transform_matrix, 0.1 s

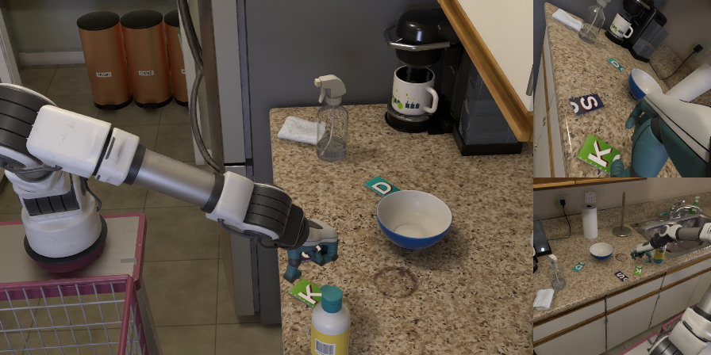R 19 -598 80, -3 -2 -100, 64 -77 0, 33, tips 15 14 109, 15 80 110, 6 43 75, -10 40 66. Camera -834 -478 951, 79 -4 -61, -7 -100 -3
matrix: 0.768 0.639 -0.033 0.019 0.639 -0.769 -0.025 -0.598 -0.041 -0.002 -0.999 0.080; gripper: 0.033; thumb: 0.015 0.014 0.109; index: 0.015 0.080 0.110; middle: 0.006 0.043 0.075; ring: -0.010 0.040 0.066

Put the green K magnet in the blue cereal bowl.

matrix: 0.816 0.577 -0.041 0.021 0.576 -0.817 -0.032 -0.606 -0.052 0.002 -0.999 0.056; thumb: 0.015 0.013 0.109; ring: -0.010 0.040 0.067
